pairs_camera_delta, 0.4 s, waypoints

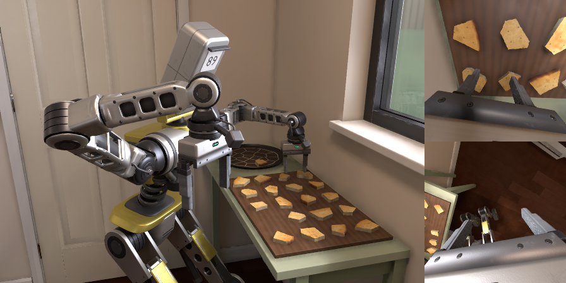R -11 102 769, 2 95 31, -61 25 -75, 110. L 338 114 1548, 5 95 32, -100 5 0, 66. Base. Camera 650, -2 -95 -31

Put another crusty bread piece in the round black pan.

R: position x=+0 y=+1 z=+0 rotation rx=+0.1 ry=+0.0 rz=+0.0 | L: position x=+60 y=+36 z=-105 rotation rx=+1.9 ry=+36.5 rz=+10.7 | base forward=+0 left=+0 turn_left=+0.0
